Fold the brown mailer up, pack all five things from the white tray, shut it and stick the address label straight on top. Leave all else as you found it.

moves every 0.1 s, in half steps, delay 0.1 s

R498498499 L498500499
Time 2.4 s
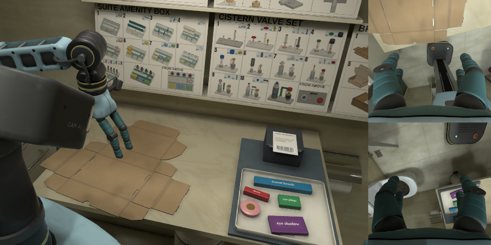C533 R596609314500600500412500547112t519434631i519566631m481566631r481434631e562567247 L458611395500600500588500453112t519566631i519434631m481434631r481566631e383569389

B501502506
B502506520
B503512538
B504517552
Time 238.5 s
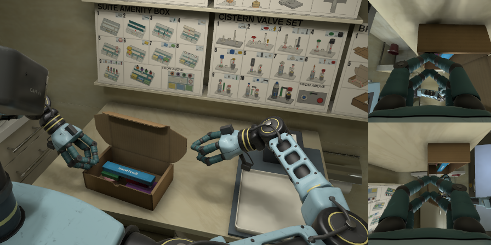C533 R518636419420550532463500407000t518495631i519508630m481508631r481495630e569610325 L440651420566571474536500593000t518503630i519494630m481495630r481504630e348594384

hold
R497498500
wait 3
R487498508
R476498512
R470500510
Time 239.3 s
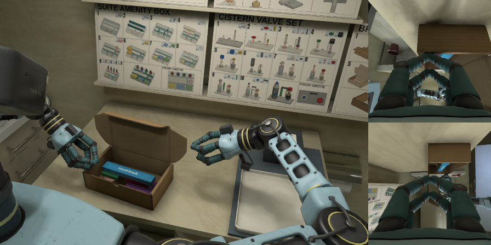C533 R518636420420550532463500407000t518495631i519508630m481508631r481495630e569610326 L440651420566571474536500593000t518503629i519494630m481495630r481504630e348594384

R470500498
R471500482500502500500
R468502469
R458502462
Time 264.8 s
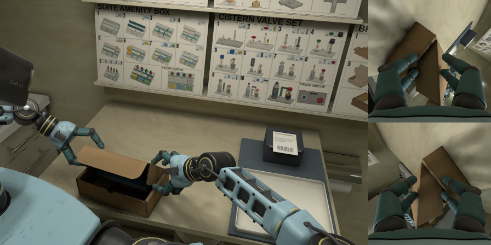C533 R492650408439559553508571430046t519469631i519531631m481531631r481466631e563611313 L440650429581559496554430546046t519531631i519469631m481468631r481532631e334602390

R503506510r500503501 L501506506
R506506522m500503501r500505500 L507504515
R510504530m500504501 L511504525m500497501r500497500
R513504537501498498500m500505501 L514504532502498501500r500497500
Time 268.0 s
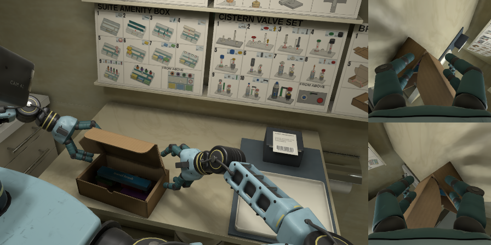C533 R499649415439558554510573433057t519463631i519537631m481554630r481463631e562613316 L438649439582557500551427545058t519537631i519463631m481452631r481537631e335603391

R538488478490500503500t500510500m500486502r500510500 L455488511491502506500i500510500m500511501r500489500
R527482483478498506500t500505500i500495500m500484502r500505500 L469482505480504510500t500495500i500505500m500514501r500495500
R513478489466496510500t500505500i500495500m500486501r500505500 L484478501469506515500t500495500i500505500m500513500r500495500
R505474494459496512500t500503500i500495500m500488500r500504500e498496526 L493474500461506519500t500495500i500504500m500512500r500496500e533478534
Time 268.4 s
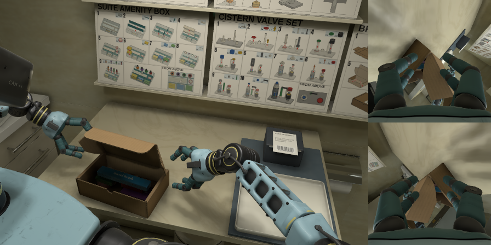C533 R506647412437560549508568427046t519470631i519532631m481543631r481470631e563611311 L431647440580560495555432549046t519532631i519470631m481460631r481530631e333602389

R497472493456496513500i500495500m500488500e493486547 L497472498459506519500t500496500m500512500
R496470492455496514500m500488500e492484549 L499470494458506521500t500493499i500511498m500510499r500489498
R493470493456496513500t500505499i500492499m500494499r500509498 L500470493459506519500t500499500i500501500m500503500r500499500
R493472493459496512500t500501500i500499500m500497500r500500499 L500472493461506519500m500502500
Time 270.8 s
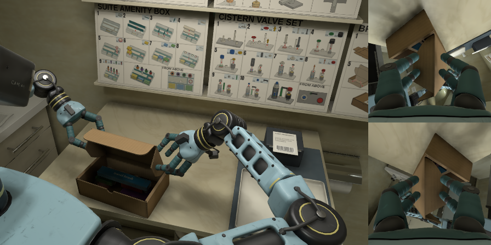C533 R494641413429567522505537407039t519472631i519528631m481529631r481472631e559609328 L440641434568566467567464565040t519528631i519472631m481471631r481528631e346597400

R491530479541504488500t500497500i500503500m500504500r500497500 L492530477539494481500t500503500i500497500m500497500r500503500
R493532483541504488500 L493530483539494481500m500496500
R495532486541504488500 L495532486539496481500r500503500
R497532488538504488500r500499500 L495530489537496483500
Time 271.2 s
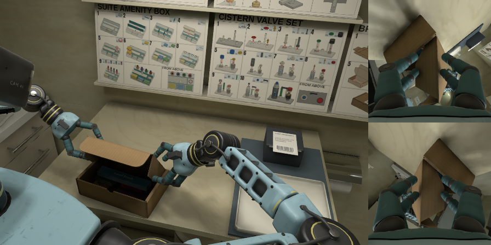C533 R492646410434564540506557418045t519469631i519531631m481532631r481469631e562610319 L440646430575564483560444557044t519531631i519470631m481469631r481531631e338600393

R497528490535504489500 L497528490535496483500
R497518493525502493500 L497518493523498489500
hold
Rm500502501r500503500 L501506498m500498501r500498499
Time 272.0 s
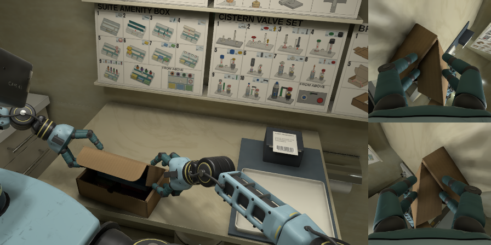C533 R492650408439558555509573432046t519469631i519531631m481528630r481466631e563612312 L439650429581558498553427544046t519531631i519469631m481472630r481535631e332603388

L499500502m500493502r500494500
R499506502m500507502r500506499 L484488508501500498500r500494500
Rm500508501r500506499 L467472511499498502500t500506500i500493500m500486501r500500501
R499508502 L462450502494490515500t500507500i500492500m500484500r500503500
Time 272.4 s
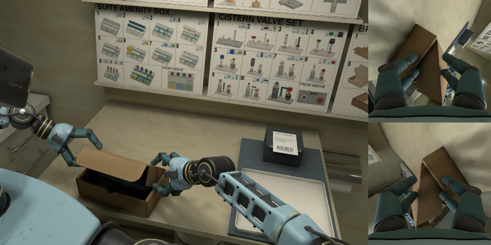C533 R492650408439558555509573432046t519469631i519531631m481528631r481467631e563612312 L438650430582558498553427544046t519531631i519469631m481468632r481531631e332603388

Rm500509501r500506499 L469432485486480532500m500492499r500506500
Rm500510501r500506499 L480420470480470548500i500497500m500500499r500506500
Rr500507499 L486416465477464555500m500504499e519450519
Rm500511502 L494418464475460558500
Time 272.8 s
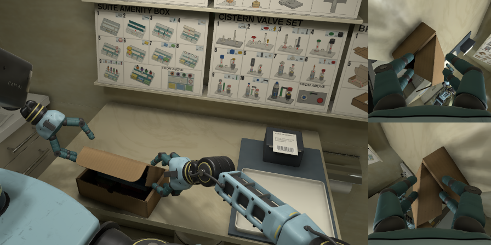C533 R492650408439558555509573432046t519469631i519531631m481528631r481467631e563612312 L432638427569572502559442556060t519538631i519462631m481459631r481537631e330600384

Rm500512502 L505426462474460560500m500502500
L531444458474460560500
Rm500513501r500508499 L556462457475462561500
L579480456475462561500
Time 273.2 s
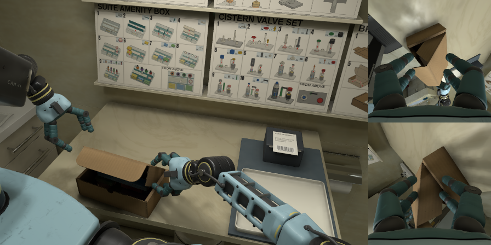C533 R492650408439558555509573432046t519469631i519531631m481529631r481467631e563612312 L434627420540592502558473577060t519538631i519462631m481461631r481538631e338589392

Rm500514501 L592490455475462561500e675418563
Rm500514501 L593502457476464557500e679434543
Rm500515501 L588510460479468549500
Rr500508499 L574524467488480531500
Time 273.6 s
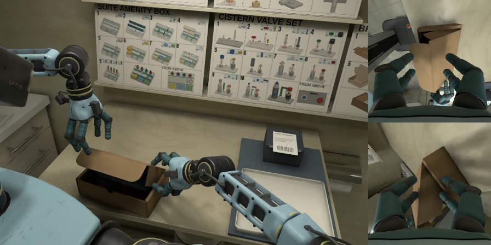C533 R492650408439558555508573432046t519469631i519531631m481529631r481468631e563612312 L448626413505600492543505590060t519538631i519462631m481461631r481538631e366575404

Rm500516501 L556534474494490515500
L532528484
Rm500517501
hold
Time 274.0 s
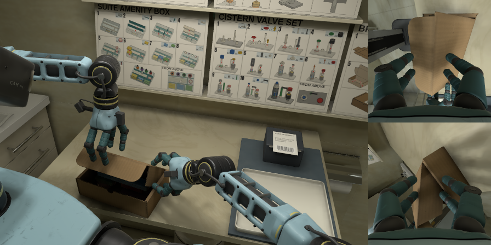C533 R492650408439557555508573432046t519469631i519531631m481529631r481468631e563612312 L457631409495599488536513592060t519538631i519462631m481461631r481538631e384573406

Rm500518501r500508499
L498500499501500498500
hold
Rm500519500
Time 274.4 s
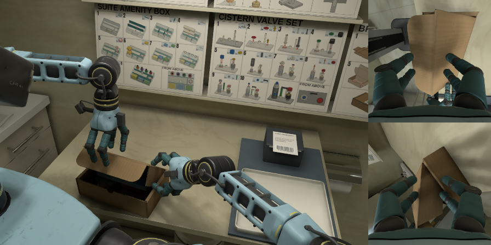C533 R492650409439557555508573432046t519469631i519531631m481529631r481468631e563612312 L457631408496599488536513592060t519538631i519462631m481461631r481538631e384573406

L499502502t500499500i500501500m500501500r500499500
L499512504501500498500t500496500i500507500m500507500r500494500
Rm500520500 L501524506504502498500t500499500i500501500m500501500r500499500
Rm500520501r500508498 L501534508511502495500t500495500i500508499m500508499r500492499
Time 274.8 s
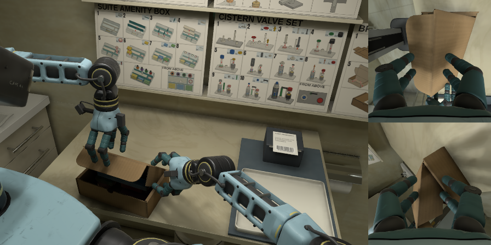C533 R492650409439557555508573432046t519469631i519531631m481530631r481469631e563612312 L457632409496599488536512592055t519536631i519465631m481464631r481536631e384574406

L503538510517500493500t500499500i500501500m500502500r500498500
L504538515517500493500i500499500m500500501r500501500
Rm500521501r500507499 L505538516514500495500m500499500r500502500
L503538512514500495500m500499500r500502500
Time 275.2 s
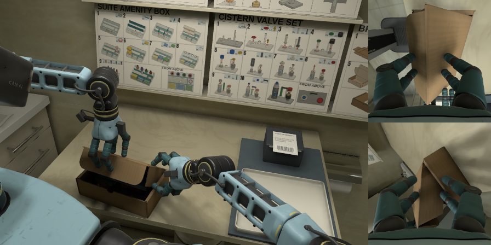C533 R492650409439557555508573432046t519469631i519531631m481530631r481470631e563612312 L458639411500600497537503593053t519534631i519465631m481465631r481534631e383575407

Rr500506499 L502540504515500493500
L497542493515500493500
Rm500522500r500505499 L493546483515500493500
L489552477510500497500t500496500i500505500m500505500r500494500
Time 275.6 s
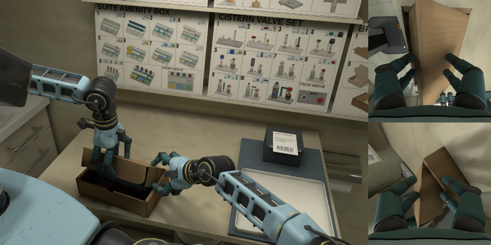C533 R492650408439557555509573433046t519469631i519531631m481530631r481472630e563612312 L459644412503600506537493593058t519537631i519463631m481463631r481537631e382575407

Rr500497501 L491542479507500497500t500494500i500511499m500511499r500490499
Rm500524500r500495501 L492530484
Rr500495501 Lt500494500r500490499
Rm500524499 L496510495497500500500t500492500i500510499m500510499r500488499
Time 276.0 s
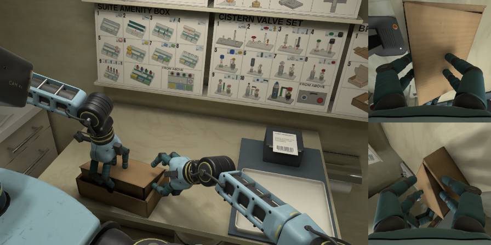C533 R492650408439557555508573432046t519469631i519531631m481529631r481471631e563612312 L458650409505599512536487592055t519537631i519465631m481465631r481536631e381576407

Rm500525499r500498500 Lt500491499i500511498m500511498r500487498
Lt500490499i500512498m500512498r500485498
Li500509499m500510499r500487499
Rm500526499 Lt500494500i500505499m500506499r500491500
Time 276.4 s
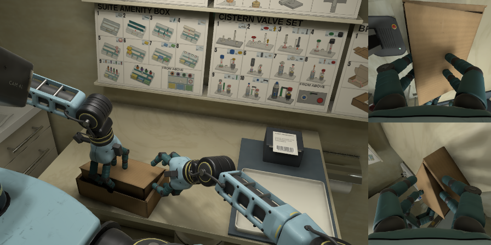C533 R492650408439557555508573432046t519469631i519531631m481530631r481469631e563612312 L458650409506599513536486592053t519536631i519467631m481467631r481536631e381576407

R501506498 Lt500495500i500503500m500503500r500493500
R502500497 Lt500496500i500502500m500502500r500495500
R509494494m500527499 Li500502500
R517490490 Lr500494500
R528488486 Lt500492499i500510498m500510498r500489499
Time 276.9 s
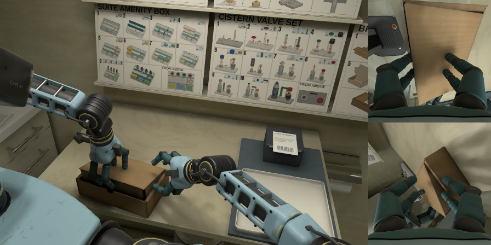C533 R493649408439557555508573433046t519469631i519531631m481534631r481469631e563611312 L458650409506599513536486592056t519537631i519464631m481464632r481536631e381576407

R537486483501500498500t500502500i500498500m500516498r500502500 Lt500488499i500516497m500516497r500483498
R558480485503504500500t500505500i500495500m500494500r500505500 L497502490493500503500t500487498i500518496m500518496r500481497
R581476487507510500500m500488500 L497500483490500503500t500488499i500516497m500516497r500482498
R601482494512520501500t500505500i500495500m500486501r500505500 L498502476486500505500t500491499i500511498m500511498r500486498
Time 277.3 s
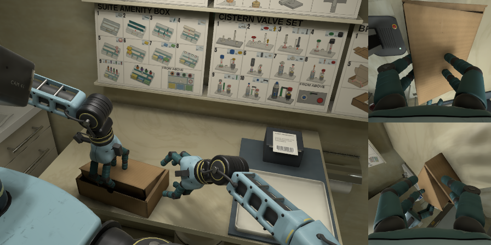C533 R501646406440557556508574433040t519472631i519529631m481549631r481471631e564610306 L458650409506599512536487592049t519534630i519469631m481469631r481534630e381576407

R611494507518528503500t500505500i500495500m500488500r500505500 L498506476483500507500t500497501i500503500m500503500r500494500
R617502516522536501500m500488500 L496512478480500508500t500502501i500495501m500495501r500502501
R620508523524538500500m500488500r500503500 L495518484479500509500i500495500m500495500e514512505
R618508521525538496500m500488500 L497526488486500505500t499500500i500496499m500495499r500501500
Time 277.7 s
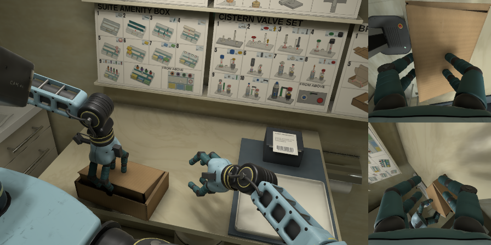C533 R520645407450550571496581441030t519477631i519524631m481534631r481476631e564607295 L457650405503600505536494593056t519538631i519465632m481465632r481537631e381577407

R620508523524540495500t500503499i500496499m500497499r500504499 L497530490503500500500i500498499r500499500
R618508521523540492500t500500501i500499500m500501500r500501500 L496528492520500492500i500499500m500499500
R616506520523540489500t500499500m500497500 L495522494532500486500t500498500
R608506519519536487500m500494500r500499500 L497516500532500486500i500501500m500501500
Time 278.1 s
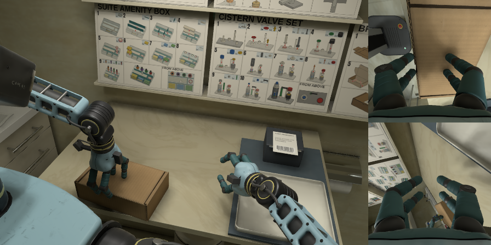C533 R542646412470540587487588455027t519478631i519521631m481528631r481479631e563606290 L457655404504599510536489593059t518537631i519462631m481463631r481537631e383577407

R596506518518532486500i500501500r500499500 L501512508525500489500t500498500i500503500m500503500r500497500
R583508518515530486500m500497500e503498512 L504510515519500491500t500495500i500509500m500509500r500492500e506500499
R588508519515530486500e505490521 L507508527514500495500t500493500i500512499m500513499r500488499e507500500
R601506521516536482500 L512506541t500495499i500508499m500509499r500492499e509504501
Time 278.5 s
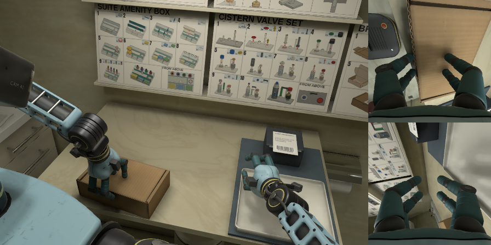C533 R559647415490532594486594467029t519477631i519522631m481523631r481478631e563606290 L458656406511596525535473590054t518535631i519464631m481464631r481535631e383575407

R614508523515540476500 L520504554t500498500i500504500m500504500r500497500
R620510525512542474500 L521504560t500501500i500501500m500501500r500499500
R597510536508534479500 L523504561t500502500i500499500m500499500r500501500
R565508550505522486500 L520504561
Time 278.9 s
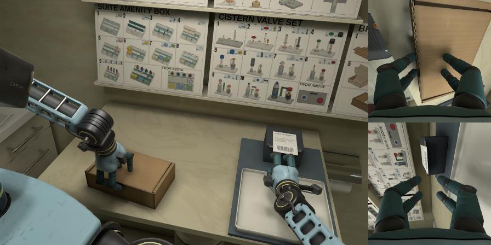C533 R579648420515523596493597478029t519477631i519522631m481523631r481478631e564605296 L461657415511596527535470589049t518532631i519467631m481467631r481532631e384576407

R530506547 L517494552t500502500i500498500m500499500r500502500
R509502531 L512480541497500500500t500498500i500500501r500498500
R499500512 L503456530496500502500t500495500r500496500
L494432525496500502500
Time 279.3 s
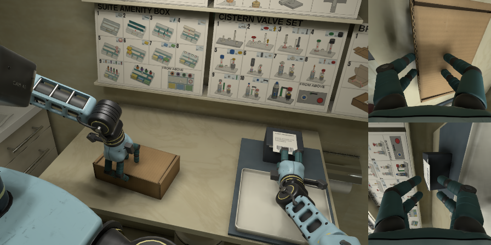C533 R586650427522521595495598480029t519477631i519522631m481523631r481478631e564606304 L465655423511596526535472589051t518533631i519465631m481465631r481532631e386578408

L486420539490500503500t500495501r500496501
L484420563484500505500t500496500i500500499r500496500
R496498502 L485426588479500509500t500496500r500496500
L489432601476500510500t500495500r500495500
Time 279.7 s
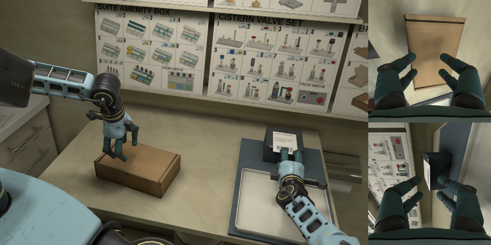C533 R585649426522521595495598480029t519477631i519522631m481523631r481478631e564606305 L463642431508598519536479591044t518527631i519466631m481466631r481527631e384576407

L492448579480500508500
Lt500496500r500496500
L496488512t500495500r500495500
Lt500495500
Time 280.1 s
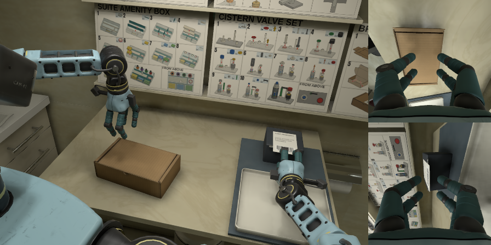C533 R586650427522521595495598480029t519477631i519522631m481523631r481478631e564606305 L462634444504600508537491593040t518522631i519466631m481466631r481522631e389577407

Lt500496500r500496500
Lt500495500r500496500
Lt500495500r500496500
Lt500495500r500496500
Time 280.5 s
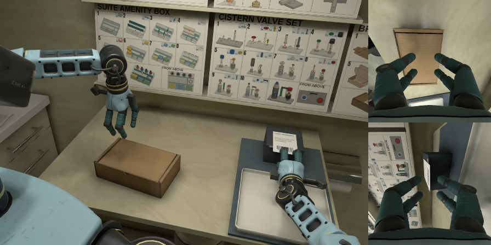C533 R585649427522521595495598480029t519477631i519522631m481523631r481478631e564606305 L462634444504600509536490593034t518516631i519466631m481466631r481517631e389577407

R494498498 L496500499t500495500r500496500
Lt500495500r500496500
R496496499 Lt500495500r500496500
Lt500495500r500496500
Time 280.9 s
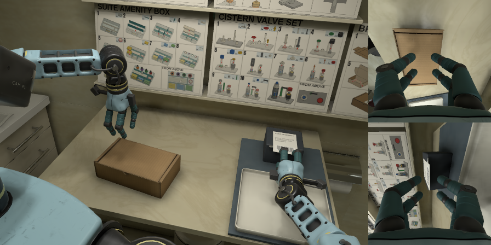C533 R585649427522521595495598480029t519477631i519522631m481523631r481478631e564606305 L462634444504600509536490593027t518509631i519466631m481466631r481513631e389577407

L497500498t500496500r500496500
Lt500497500r500496500
Lr500496500
Lr500496500
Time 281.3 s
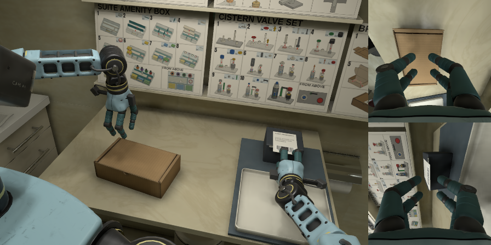C533 R585649427522521595495598480029t519477631i519522631m481523631r481478631e564606305 L462634444504600509536490593023t518505631i519466631m481466631r481508631e389577407

Lt500497499i500505500m500505500r500497499
Lt500486492i500525494m500525494r500480488
Lt500476484i500542484m500542483r500467475
Lt500505502i500502501m500503501r500503503
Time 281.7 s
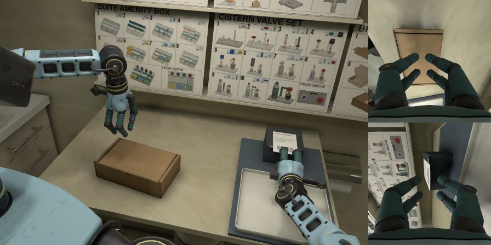C533 R585649427522521595495598480029t519477631i519522631m481523631r481478631e564606305 L462634444504600509536490593000t518495626i519479629m481479629r481496626e389577407

Rm500499500 Lt500511506i500498503m500498503
R497500510t500501500i500497500m500497500r500503500 Lt500511505r500512507
R502506528t500507498i500489497m500489497r500511497 Lt500505502i500501501m500502501
R507508542t500502499i500496499m500496499r500504499 Lt500501501i500503501m500504501r500502501
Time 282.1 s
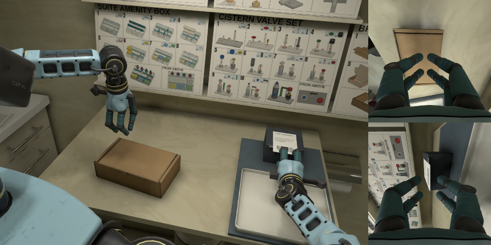C533 R585649428522521595495598480027t519478631i519521631m481521631r481479631e564606305 L462634444504600509536490593007t518504630i519480631m481481631r481503630e389577407

R508510547t500508498i500488496m500488496r500512496 Li500504500m500504500
R508508543t500502502i500499502m500499502r500501502 Li500504500m500505500
R506504536t500501502m500500502 Li500505500m500505500
R504500525t500501501i500501502m500500502r500500502 Li500504500m500505500
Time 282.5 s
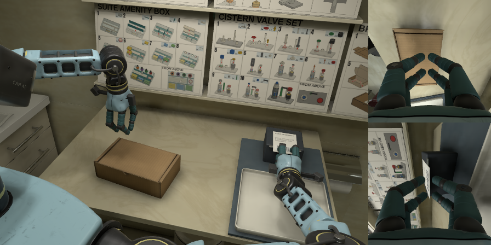C533 R587651436522521595495598480013t519484630i519513629m481513630r481487629e563608313 L462634444504600509536490593004t518504631i519484631m481485631r481504631e389577407

Rt500504500i500497501m500497501r500503501 Li500504500m500505500
Rt500505500i500496500m500496500r500504500 Li500505500m500505500
R498498499t500504500i500496500m500496500r500504500 Lm500505500
Rt500505500i500495500m500495500r500505500 Li500505500m500505500
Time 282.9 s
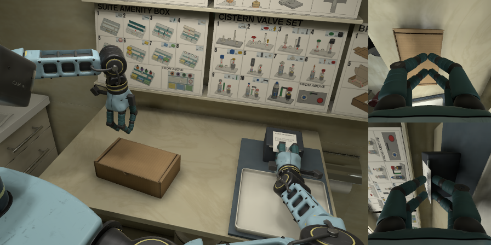C533 R587652439522521595495598480008t519488631i519511631m481511631r481489631e563609317 L462634444504600509536490593000t518504631i519489631m481490631r481505631e389577407

Rt500505500i500495500r500505500 Li500505500m500505500
Rt500505500i500495500m500495500r500505500 Li500505500
Rt500505500i500496500r500502500 Lt500496498i500505498m500506497r500494497
Rt500505498i500492496m500491496r500509496 Lt500497498i500504498m500505497r500495498
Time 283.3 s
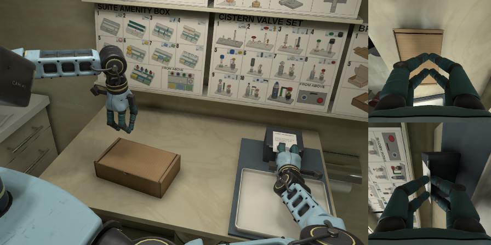C533 R588652439522521595495598480000t519492631i519507631m481507631r481493632e563609317 L462634444504600509536490593000t518505632i519492632m481493632r481506632e389577407

R498494499t500510494i500483490m500483490r500518490
R496486495t500514491i500477485m500477486r500524485 Lt500496498i500505497m500506497r500494497
R495472486i500479487m500479487r500523486 Lr500493497
R490454473t500513493i500480488r500522487
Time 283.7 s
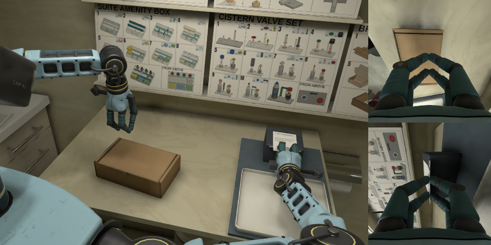C533 R588651439522521595495598480000t519494630i519505630m481505630r481494630e563609316 L462634444504600509536490593000t518504631i519492631m481493631r481505631e389577407

R485436459 Li500505498
R466440458 Lr500494497
R441454465
R414474475500502500500 Lt500497498i500505498r500495497
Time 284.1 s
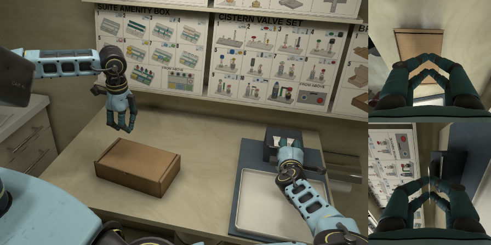C533 R584642432523521595495598480000t519494630i519505630m481505630r481494630e564603309 L462634444504600509536490593000t518504631i519492631m481493631r481505631e389577407

R394488482500504500500 Lt500497499m500505498
R380496485500504500500 Li500504498r500495498
R375500486500504500500
R372500486500504500500
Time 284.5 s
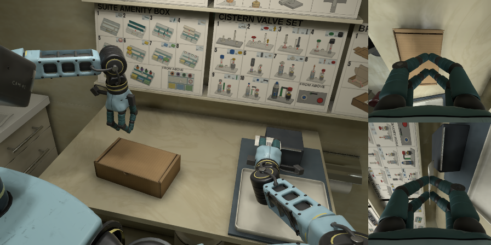C533 R567639429525521595495598480000t519494630i519505630m481505630r481494630e564600306 L462634444504600509536490593000t518504631i519492631m481493631r481505631e389577407

R371502488500504500500 Lt500498499
R372502489500504500500
R371502490500504500500 Lr500495498
R371500490500504500500
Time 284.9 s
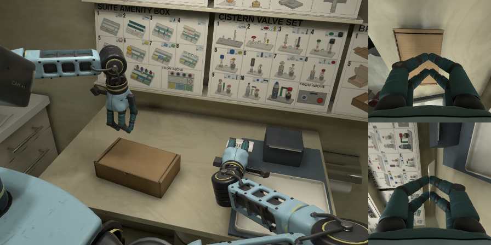C533 R545640427528521594494598480000t519494630i519505630m481505630r481494630e564599312 L462634444504600509536490593000t518504631i519491631m481493631r481505631e389577407

R371502488500506500500
R373502487e471498595 Lm500504498r500496498
R373502487500504500500
R373502487500504500500
